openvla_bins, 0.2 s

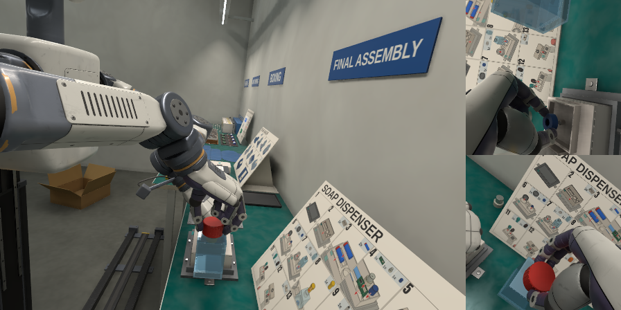R -36 131 511, -15 92 36, 97 7 22, 32, tips 15 22 124, 24 69 125, 6 69 126, -11 43 55, -22 42 50. L -51 200 688, 17 84 52, -75 -24 62, 8, tips 15 -31 124, 15 -63 126, 7 -45 63, -10 -43 56, -22 -42 51. Base. Camera 447, 12 -97 -22

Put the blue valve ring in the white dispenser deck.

128 128 128 128 128 128 46 128 128 128 128 128 128 128 128 128 128 128 128 128 128 128 128 128 128 128 128 128 0 128 130 128 128 126 128 128 128 129 128 128 129 128 128 128 128 128 128
